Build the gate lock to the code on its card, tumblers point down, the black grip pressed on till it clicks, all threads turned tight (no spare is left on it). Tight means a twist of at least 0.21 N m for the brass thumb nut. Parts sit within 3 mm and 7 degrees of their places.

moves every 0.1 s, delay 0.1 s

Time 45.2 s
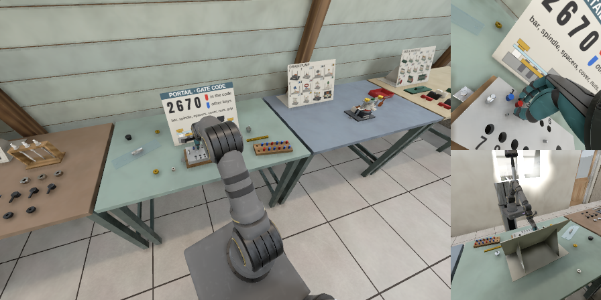C548 R463657402495600492478506597024t513522604i520558605m506559605e499568319

R547480509500502500500
R560486510501505499500
R568492512501506499500m500499500
R570496512501506499500
R572499513501506499500
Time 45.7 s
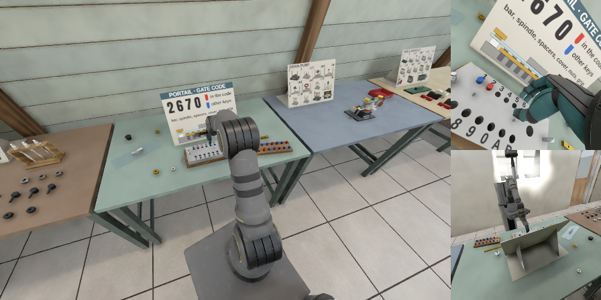C547 R484651406495600494484505598024t513521604i520558606m506558605e510564318

R571499513501505499500
R572499512501506499500
R572499512501506499500
R572500511501506499500
R572500510501506499500
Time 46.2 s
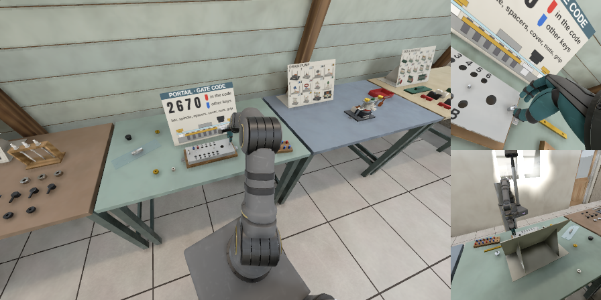C548 R512651411496600496491504600024t513521604i520558606m506558605e523564320

R572500508501507498500
R572500506502509498500
R572501503502511497500
R571503499503513497500
R562510497502512497500
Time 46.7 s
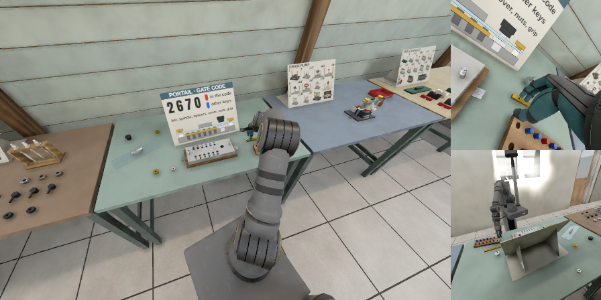C548 R540652413498600498503502600024t513521604i520558606m506558605e533567320

R550518495502511498500
R532522497
R518521498
R507514499
hold
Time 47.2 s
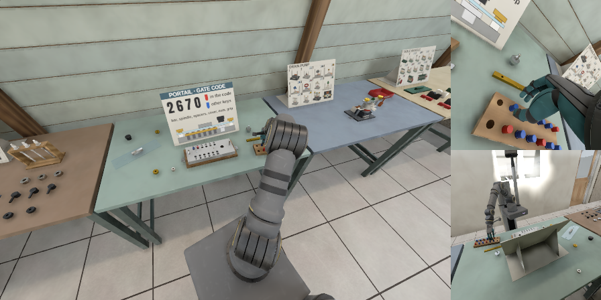C548 R554659412500600500513500599024t513521604i520558606m506558605e537570321

hold
hold
hold
R500508501t500505500i500494500m500496500
R499515501
R499515500i500494499m500496500
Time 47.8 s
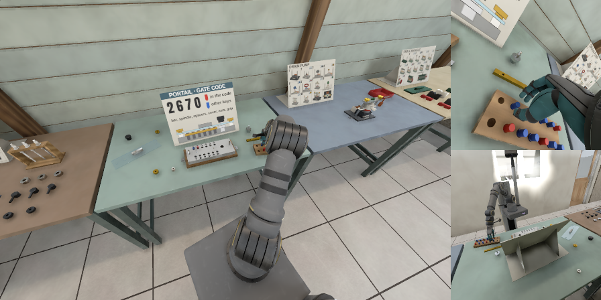C548 R554661412500600500513500599018t513524604i520554606m506555605e538571322

R499510500t500504500i500494499m500495500
Rt500504500i500494500
Ri500496500m500495500
Rt499504500i500496500m500495500
R500499500t499504500i500495500m500495500
